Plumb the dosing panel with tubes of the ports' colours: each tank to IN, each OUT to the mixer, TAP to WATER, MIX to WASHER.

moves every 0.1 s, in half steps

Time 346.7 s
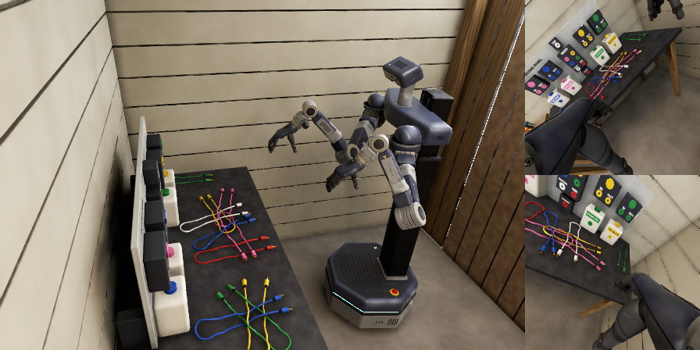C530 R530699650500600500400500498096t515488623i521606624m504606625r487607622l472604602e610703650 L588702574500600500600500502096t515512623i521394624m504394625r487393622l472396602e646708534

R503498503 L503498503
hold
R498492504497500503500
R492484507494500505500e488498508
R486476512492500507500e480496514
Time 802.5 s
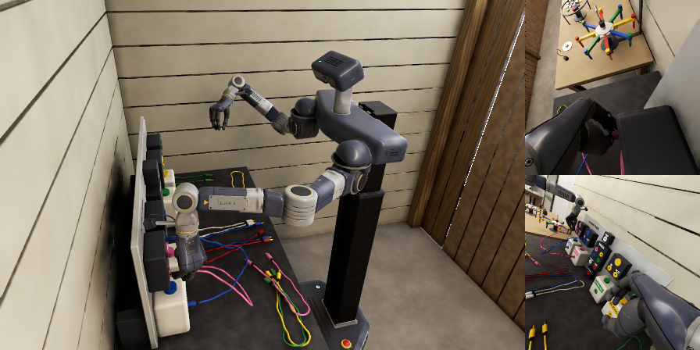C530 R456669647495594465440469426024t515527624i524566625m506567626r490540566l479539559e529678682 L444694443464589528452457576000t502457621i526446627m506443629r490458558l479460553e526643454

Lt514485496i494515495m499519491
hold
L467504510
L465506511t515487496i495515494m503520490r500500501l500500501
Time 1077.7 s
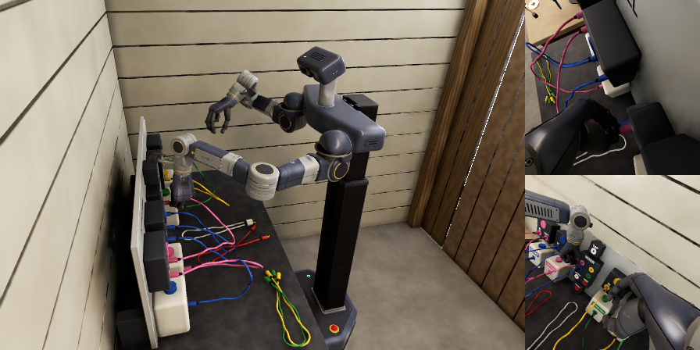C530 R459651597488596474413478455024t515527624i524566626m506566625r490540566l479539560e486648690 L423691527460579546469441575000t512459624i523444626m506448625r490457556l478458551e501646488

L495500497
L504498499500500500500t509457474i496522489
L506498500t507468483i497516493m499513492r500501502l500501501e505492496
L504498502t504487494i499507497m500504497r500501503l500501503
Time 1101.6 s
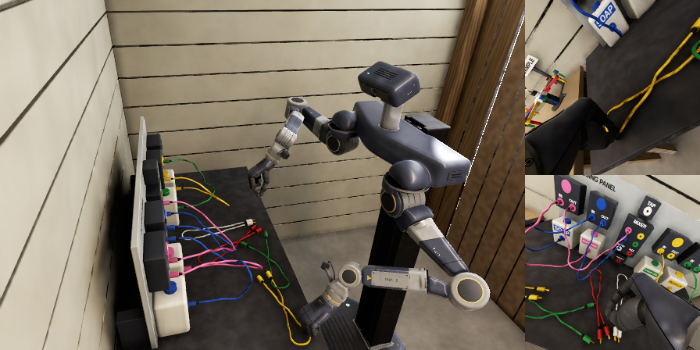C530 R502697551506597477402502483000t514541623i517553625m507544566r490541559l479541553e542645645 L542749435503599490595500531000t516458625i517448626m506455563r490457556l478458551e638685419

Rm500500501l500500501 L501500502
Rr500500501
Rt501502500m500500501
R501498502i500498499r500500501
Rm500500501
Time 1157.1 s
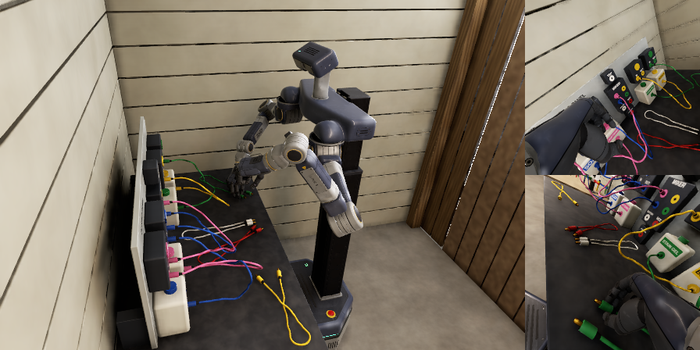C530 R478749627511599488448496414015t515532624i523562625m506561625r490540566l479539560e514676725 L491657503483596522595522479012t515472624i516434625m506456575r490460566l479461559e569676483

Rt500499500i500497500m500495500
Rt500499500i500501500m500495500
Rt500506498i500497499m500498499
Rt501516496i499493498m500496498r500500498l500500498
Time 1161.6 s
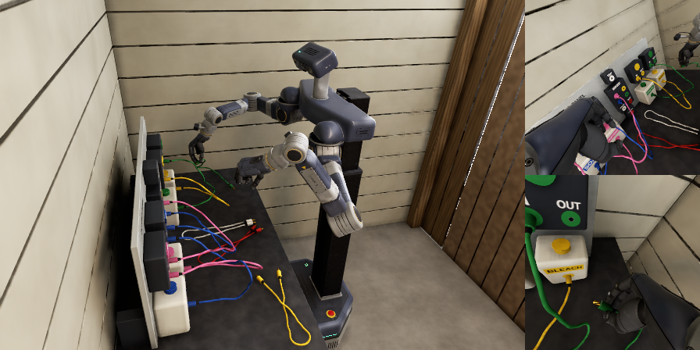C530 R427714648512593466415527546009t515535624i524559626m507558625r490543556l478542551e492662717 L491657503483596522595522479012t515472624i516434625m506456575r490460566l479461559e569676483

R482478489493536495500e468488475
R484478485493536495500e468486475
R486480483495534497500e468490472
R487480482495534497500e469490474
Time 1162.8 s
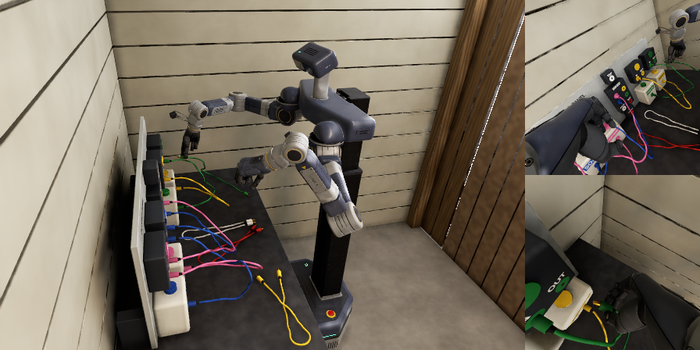C530 R414700634485587453473543586009t515535624i524559626m507558625r490543556l478542551e474656698 L491657503483596522595522479012t515472624i516434625m506456575r490460566l479461559e569676483

R476478484496520501500
R474480488498512501500
R478484493498504501500
R486490496
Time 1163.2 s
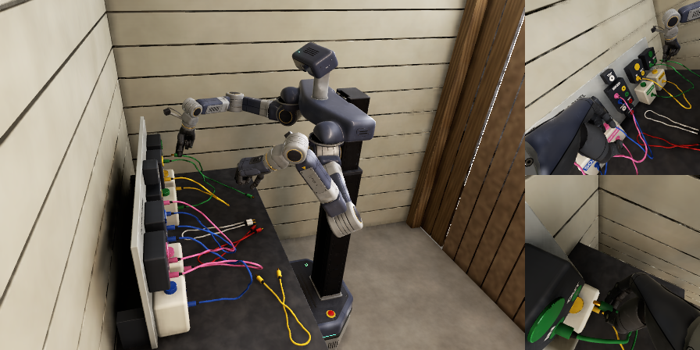C530 R409696631481586453480544588009t515535624i524559626m507558625r490543556l478542551e470654692 L491657503483596522595522479012t515472624i516434625m506456575r490460566l479461559e569676483

R493494501
R498498501500500500500
hold
hold
hold
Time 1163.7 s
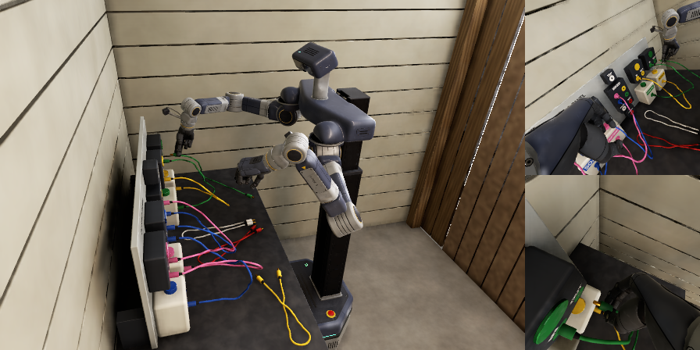C530 R408696631481586453480544588009t515535624i524559626m507558625r490543556l478542551e470654691 L491657503483596522595522479012t515472624i516434625m506456575r490460566l479461559e569676483

R496498501500500497500
R489498499500502494500
R480498496503502492500
R475498495504500489500
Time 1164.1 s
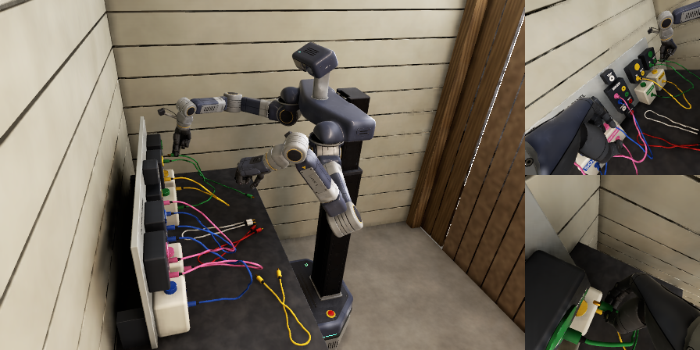C530 R404696630485588454483543588009t515535624i524559626m507558625r490543556l478542551e468653688 L491657504483596522595522479012t515472624i516434625m506456575r490460566l479461559e569676483

R476498497504500489500
R479498497503502492500
R485498497
R489496499e495488485
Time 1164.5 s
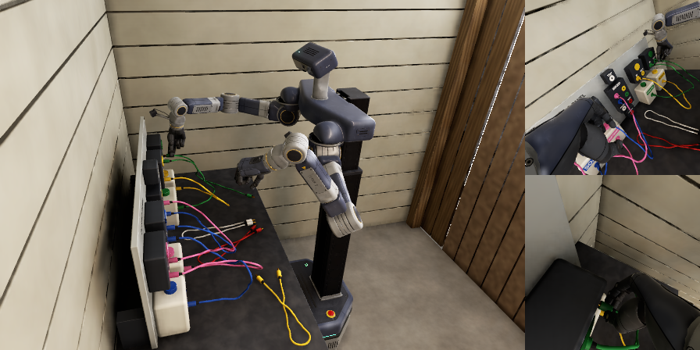C530 R400696629490589456485543589009t515535624i524559626m507558625r490543556l478542551e465652681 L491657503483596522595522479012t515472624i516434625m506456575r490460566l479461559e569676483

R492494499500500500500e494490484
R494492500502502499500e493494480
R493492498502502499500e494496481
R493490498502500499500e496494483
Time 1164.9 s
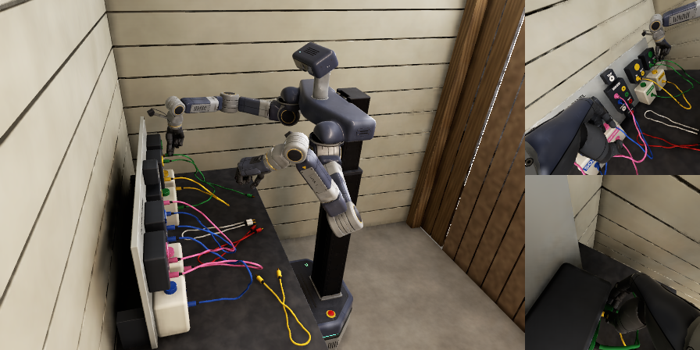C530 R399695629491590457487542590009t514535624i524559626m506558625r490543556l478542551e465650678 L491657504483596522595522479012t515472624i516434625m506456575r490460566l479461559e569676483

Re498492491
hold
hold
hold
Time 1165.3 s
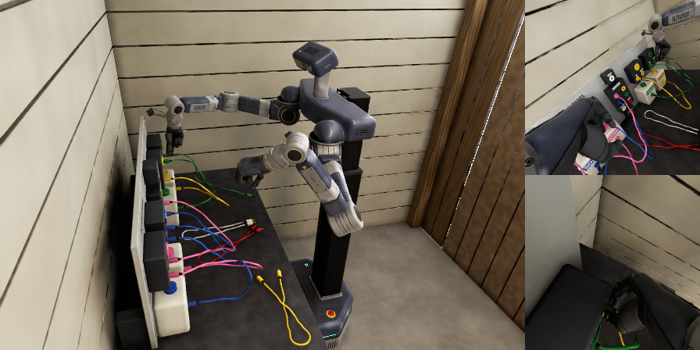C530 R399694629491590457487541590009t514536624i524559626m506558625r490543556l478542551e464649677 L491657504483596522595522479012t515472624i516434625m506456575r490460566l479461559e569675484

hold
R493498495
R489498496t504526489i497486494m499487494
R488498495t504527489i497485495
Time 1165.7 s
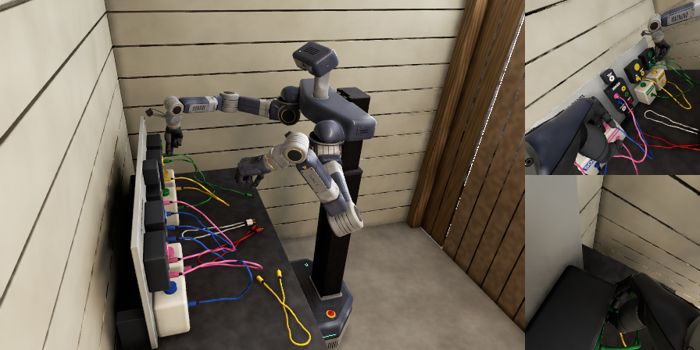C530 R398695629492590458487541590008t513536624i524559626m506559625r490543556l478542551e464649676 L491657504483596522595522479012t515472624i516434625m506456575r490460566l479461559e569675484

R488496495i497485494
R489496493
Rm500486493
hold
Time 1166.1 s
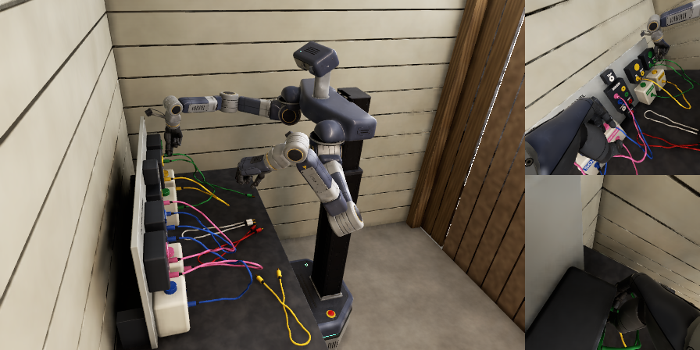C530 R397694629492590458487541590008t512536624i523559626m506559625r490543556l478542551e464649675 L491657504483596522595522479012t515472624i516434625m506456575r490460566l479461559e569675483

hold
R499498498498500501500t506529487i497484494m499485493
R504498502500500500500
R504498502t505521492i498489496m500489495r500499502l501499502
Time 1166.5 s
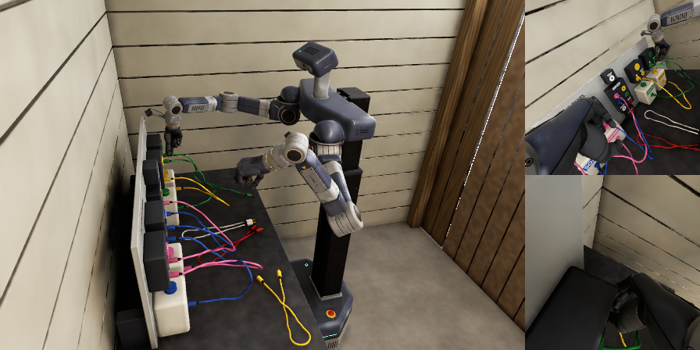C530 R397694629492590458488541590008t512536624i523559626m504559626r490543556l478542551e464649675 L490657503483596522595522480012t515472624i516434625m506456575r490460566l479461559e569675483

Rt503506497i500498498m501498498r500498506
Rt503495500i501504499m502505499r500499506l501498507
R503498503t502493500i501505499m501505499r500499508l500498504
Rt502493501m501505500r500499505l500499503
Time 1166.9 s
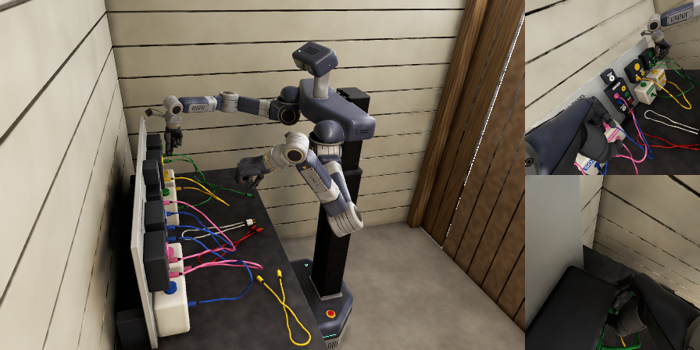C530 R398694629492590458487541590017t515531624i524563625m506563625r490541564l478540556e464649676 L491657503483596522595522479012t515472624i516434625m506456575r490460566l479461559e569675483

Rt501496501l500500502
R511502504498502504500t500499500m500501500r500500501
R522502505497506508500t500502500i500499501m500498501r500500501l501499503
R531502505496508511500t500508498i499499500m500497499r499500500l501499501
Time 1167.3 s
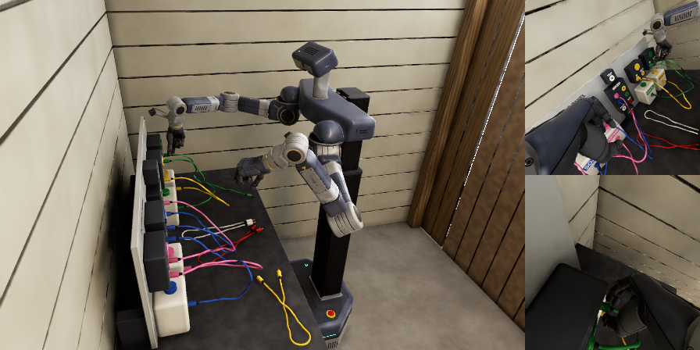C530 R400695629487589457488542590020t515530624i524564625m507564625r490540566l479539559e465650679 L491657503483596522595522479012t515472624i516434625m506456575r490460566l479461559e569675484

R531504505498508513500t500502500i500498500m500498500r500500501l500500501
R520506504498506510500t500505499i499497499m500498499r500500499
R507504499500504506500t501510497i499495498m499495498r500500497l500501498
R502502499t500498500i500500501m500500501r500499500l500500501
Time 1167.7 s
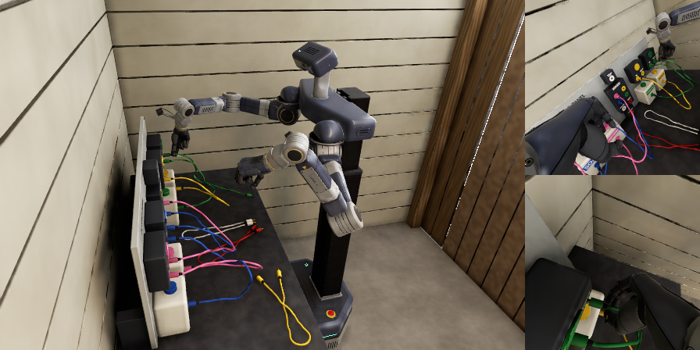C530 R403696629480588457489542590010t516536623i523561624m506561624r490540565l478540559e467652685 L491657504483596522595522479012t515472624i516434625m506456575r490460566l479461559e569675484

Rr500500501
Rt499492502i501502501l500500501
Rt499501501i500495500m500495500l501500500
Ri500494500
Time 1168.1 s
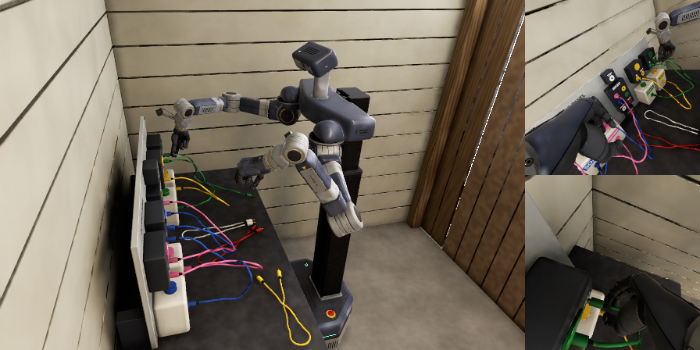C530 R403696629480588457489542590013t515533624i524560626m506560626r490540566l479539559e467652684 L491657503483596522595522479012t515472624i516434625m506456575r490460566l479461559e569675484

Rt500505500m500494500
Rt500505500i500494500m500494500
Rt500504500i500494500m500494500
Rt500504500i500493499m500494499
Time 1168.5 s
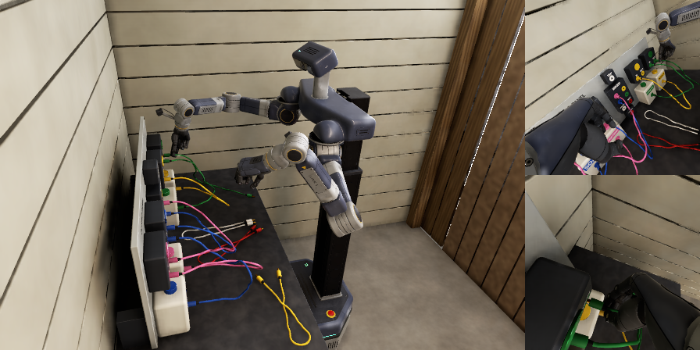C530 R403696629480588457490542590004t515536625i524555627m507555627r490540566l479539559e467652684 L491657503483596522595522479012t515472624i516434625m506456575r490460566l479461559e569675484

Rt500506500i500499499m500493499
Rt500505500m500492499
Rt500510497i498492498m499493497
Rt501522492i497486496m498487493r500500497l500500498
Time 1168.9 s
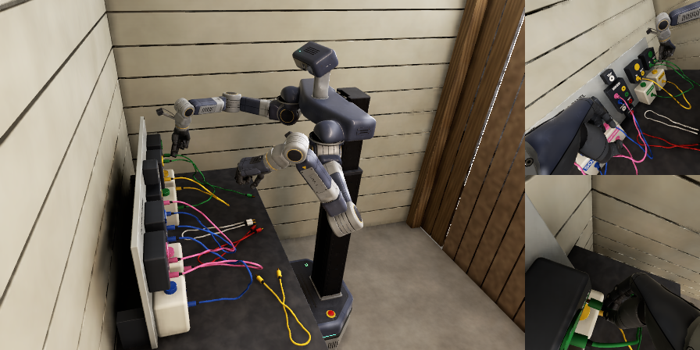C530 R403696630480588457489542590003t515536626i524553626m507554628r490540566l479539559e467652685 L491657504483596522595522479012t515472624i516434625m506456575r490460566l479461559e569675484

Rt503533485i495480493m497482489
Rt504536483i494481492m498481489r500500497l501500497
Rm498481489r500500497
Rt505540479i494478490m497480488r500500497l501500498
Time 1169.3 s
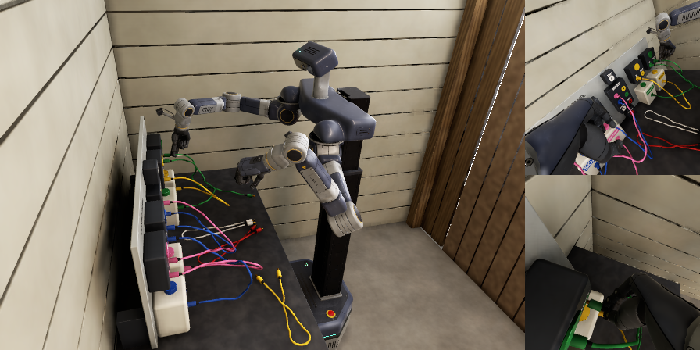C530 R403696630480588457490542590001t515536626i525551626m506553627r490540562l479539556e467652685 L491657504483596522595522479012t515472624i516434625m506456575r490460566l479461559e569675484

R496500498t506546473i492476488m497476484r500500497l500500498
R487502498t507548472i491476488m497475484r500500497l500500498
R476500494l500500498
R468500490i491475487m497475484r500501497l500501498
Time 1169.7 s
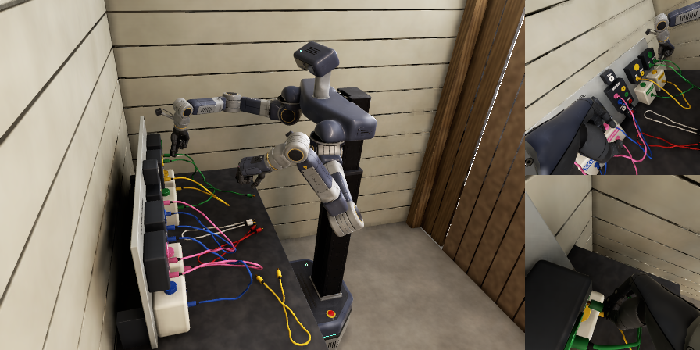C530 R402696630481588457490541590000t514537625i524551626m506552627r490540559l479540554e466652683 L492656504483596522595522479012t515472624i516434625m506456575r490460566l479461559e569675484

R461500488l500501498
R458502488l500501498
R460502487r500501499
Rl500501499
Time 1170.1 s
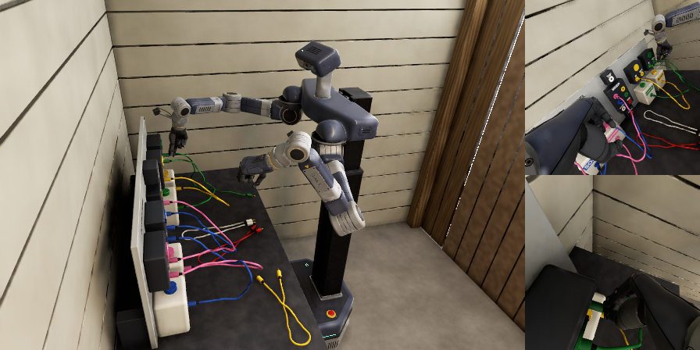C530 R401695630481589458490541591000t514536625i525551626m506552627r490541557l478541552e465652680 L492656504482596522595522479012t515472624i516434625m506456575r490460566l479461559e569675484

Rr499501499
Rr499501499
Rr499501499
R472506489r500502499
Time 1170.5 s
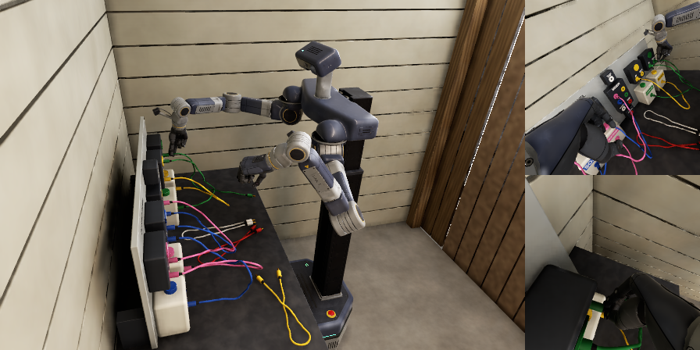C530 R401695630481589458490541591000t514536625i525551626m506551627r490542556l478542551e465652680 L492656504482596522595522479012t515472624i516434625m506456575r490460566l479461559e569675483

R479504491498500504500e501492502
R489502496498500501500
R500500500
R506500500500500500500t507544476i492478489m498479486r500500501
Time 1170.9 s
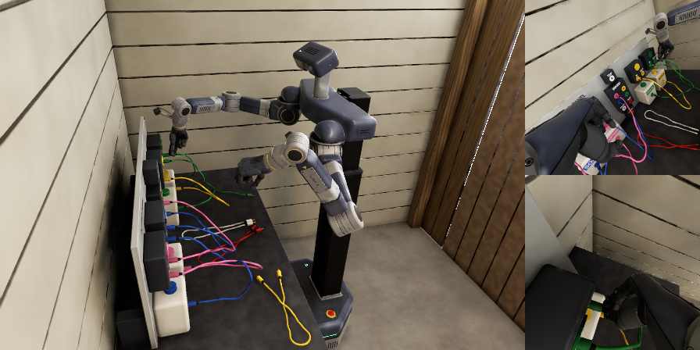C530 R401695630481589458490541591000t514536625i525551626m506552627r490543556l478542551e466651682 L491657503483596522595522480012t515472624i516434625m506456575r490460566l479461559e569675483

R506500500t503526488i497493497m499491493r500498504l501498502
Rt501507497i499503500m500502497r500498507l500499504
R504498502t501493499i500513500m500512499r500498508l500498505
Rt501491499i499514498m500513499l500499504
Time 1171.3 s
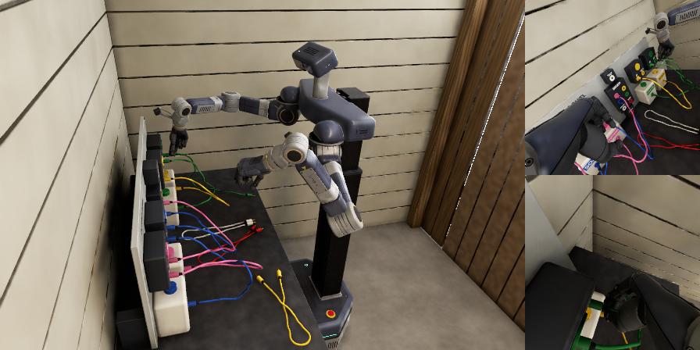C530 R402695630481589458490541591009t515535624i525558626m506559625r490541563l478540556e466651683 L491657503483596522595522480012t515472624i516434625m506456575r490460566l479461559e569675483

Rt501490500i499512498m500511500r500499503l500500502
Rt500495500i499504499m500503500r500500502l501500502
Rt500499500i500499500
R504498502t500501500i500497501m500498500r500500501l501499502
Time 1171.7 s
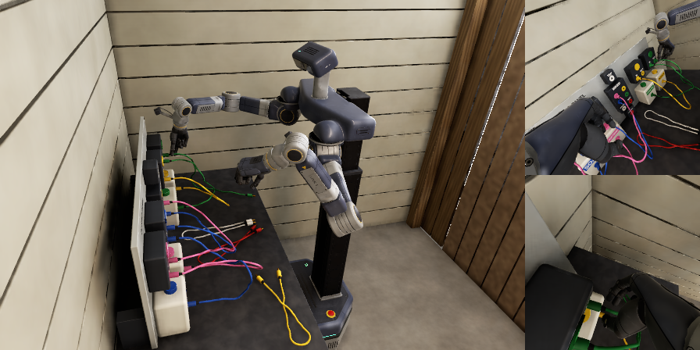C530 R402695630481589458490541591022t515528624i524565625m506565625r490541566l479539558e466651683 L491657503483596522595522479012t515472624i516434625m506456575r490460566l479461559e569675483

R508496503l500500502
R516488510t500501500
R527480516
R531478518500500503500
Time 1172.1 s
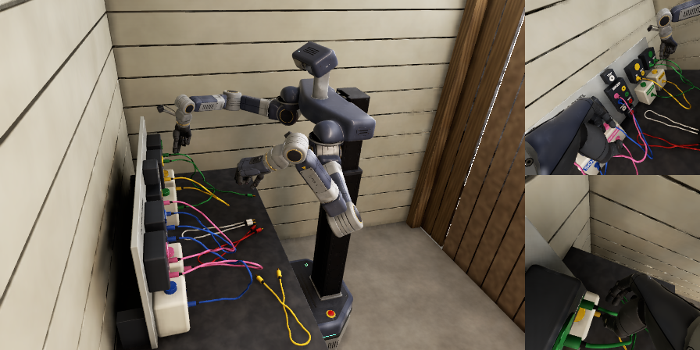C530 R406692632481589458490541591020t515529624i524564625m506564625r490540566l479539560e468650686 L491657503483596522595522479012t515472624i516434625m506456575r490460566l479461559e569675484

R527482516
R518488511
hold
R503500500
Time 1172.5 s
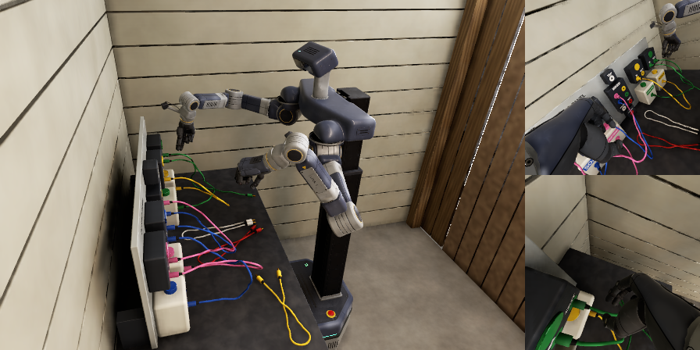C530 R409690634480588458490541591020t515529624i524564625m506564625r490540566l479539560e469650690 L491657503483596522595522479012t515472624i516434625m506456575r490460566l479461559e569675483

hold
hold
hold
R511498504500498500500
R518498506500494500500i500501500e505492509
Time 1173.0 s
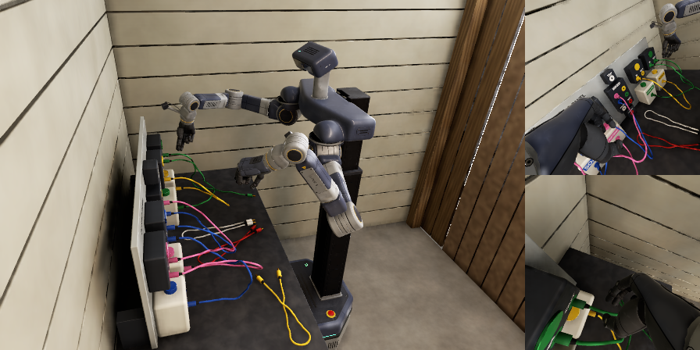C530 R409690634480588458489541591020t515529624i524564625m506564625r490540566l479539560e469650690 L491657503483596522595522479012t515472624i516434625m506456575r490460566l479461559e569675483

R528500508503484500500
R535500507504476502500
R535500504504470502500
R532504504506464500500m500501500
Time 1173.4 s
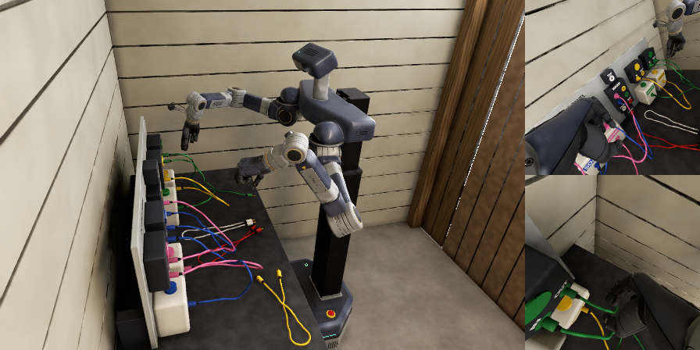C530 R415690635486589457477539589020t515529624i524565625m506564625r490540566l479539560e473650696 L491657503483596522595522479012t515472624i516434625m506456575r490460566l479461559e569676483

R530508501507462502500
R527508501505464503500
R526510499505464503500e514500520
R524512498505462503500t500499500
